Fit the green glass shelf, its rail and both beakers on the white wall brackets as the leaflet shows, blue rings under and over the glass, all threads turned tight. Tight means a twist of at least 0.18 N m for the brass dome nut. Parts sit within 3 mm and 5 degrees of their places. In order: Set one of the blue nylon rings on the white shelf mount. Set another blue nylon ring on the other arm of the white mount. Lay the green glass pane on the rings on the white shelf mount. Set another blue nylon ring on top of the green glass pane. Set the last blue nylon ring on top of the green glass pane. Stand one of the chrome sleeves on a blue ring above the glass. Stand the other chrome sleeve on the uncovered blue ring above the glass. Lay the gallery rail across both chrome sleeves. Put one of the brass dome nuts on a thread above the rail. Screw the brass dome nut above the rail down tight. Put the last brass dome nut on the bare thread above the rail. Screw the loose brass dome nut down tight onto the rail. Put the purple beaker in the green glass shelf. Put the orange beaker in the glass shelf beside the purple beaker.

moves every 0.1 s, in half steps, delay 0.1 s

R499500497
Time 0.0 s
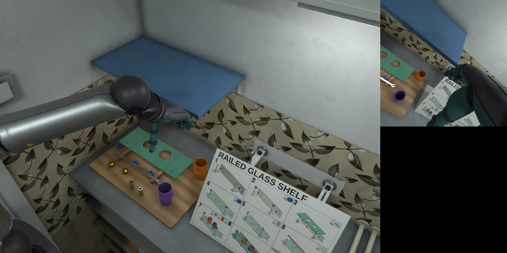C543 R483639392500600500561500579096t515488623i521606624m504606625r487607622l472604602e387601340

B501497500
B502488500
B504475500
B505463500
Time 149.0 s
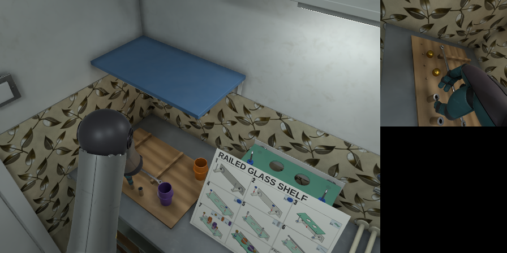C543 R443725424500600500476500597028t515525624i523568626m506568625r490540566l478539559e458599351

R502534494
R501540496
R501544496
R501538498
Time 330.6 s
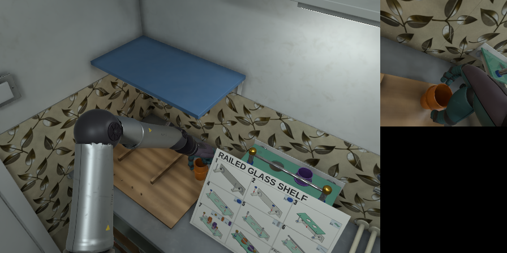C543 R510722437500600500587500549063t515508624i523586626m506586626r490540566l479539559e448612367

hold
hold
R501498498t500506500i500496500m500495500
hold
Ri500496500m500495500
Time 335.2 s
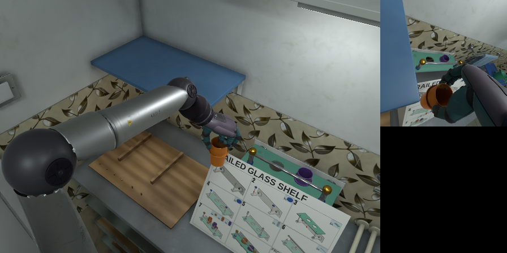C543 R523655401500600500599500516041t516517624i523573625m506574625r490542556l478542551e443586325

R643490550500512500500
R643508552501512498500
R640530553503514499500
R636546554503514499500
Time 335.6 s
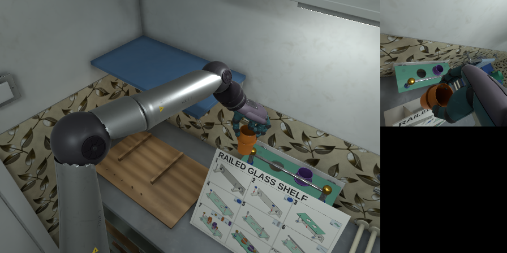C543 R544652408500600499600500509041t516517624i523573625m506574625r490542556l478542551e452593343

R631566550503514499500
R622580545503512499500
R610598537503512499500
R595610530503512499500
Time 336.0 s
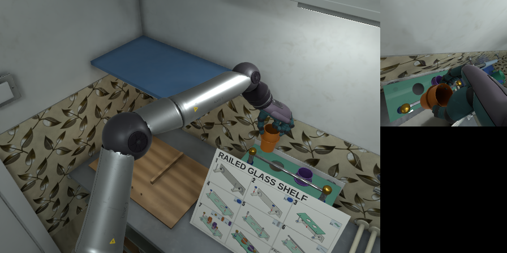C543 R565660417500600499600500502041t516517624i523573625m506574625r490542556l478542551e468607357

R566612518t500515498r500501500
R537606508
R515584501
R503560499
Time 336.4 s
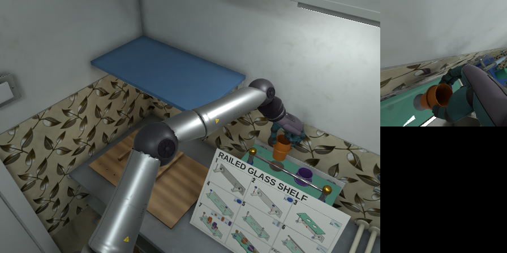C543 R577677421500600500600500497041t515517624i523573625m506574625r490543556l478542551e479620364

R501534498
hold
hold
hold
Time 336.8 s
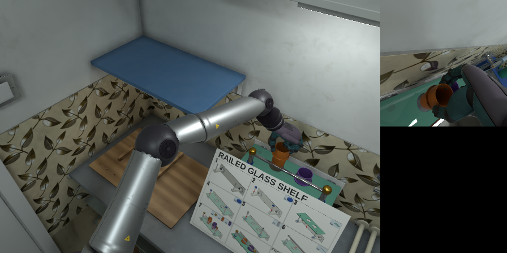C543 R578685421500600500600500497041t515517624i523573625m506574625r490543556l478542551e479622365

hold
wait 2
R499504497
R499512497
R499530497
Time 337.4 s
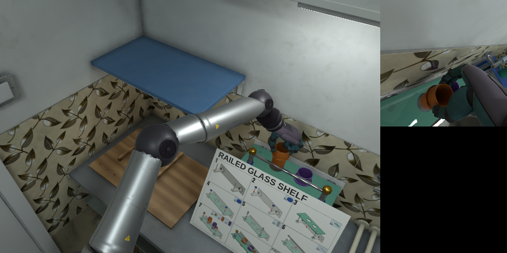C543 R578685421500600500600500497041t515517624i523573625m506574625r490543556l478542551e479622365

R499544497
R499556497
R499560497
R499552497
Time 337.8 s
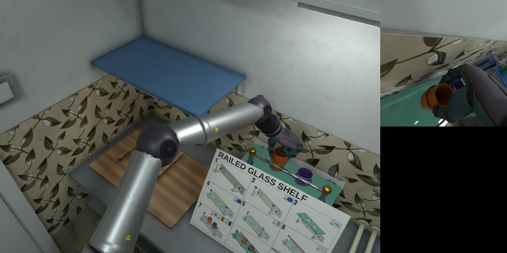C543 R578692421500600500600500497041t515517624i523573625m506574625r490543556l478542551e479623367

R499542497
R501526498
hold
hold
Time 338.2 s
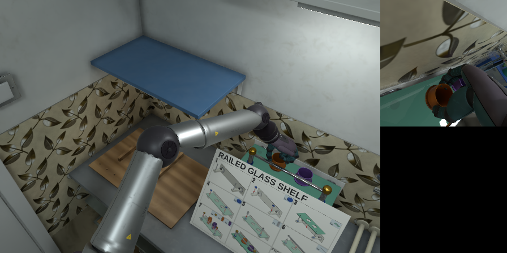C543 R578698421500600500600500497041t515517624i523573625m506574625r490543556l478542551e479626368

R499500496
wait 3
R501500498
R501504498
R501508498
